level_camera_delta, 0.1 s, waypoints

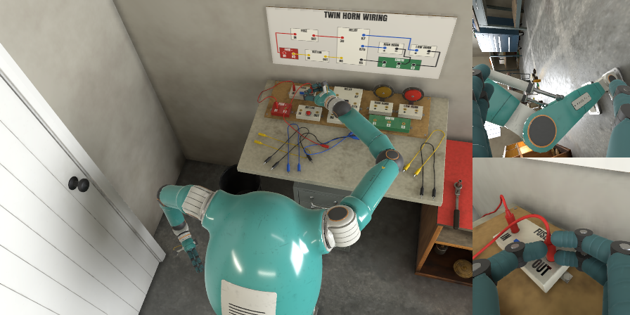R 95 1425 1307, -44 32 84, 89 3 45, 4, tips 0 -13 130, 12 8 130, -12 10 131. L -477 1885 702, 40 38 -83, -21 93 32, 126, tips 0 75 145, 12 -74 147, -12 -74 147. Base. Camera 2340, -13 82 56, 99 16 0

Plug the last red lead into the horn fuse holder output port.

R499503501499500499506t500496500i500504500m500504500 L500500501 B500500500
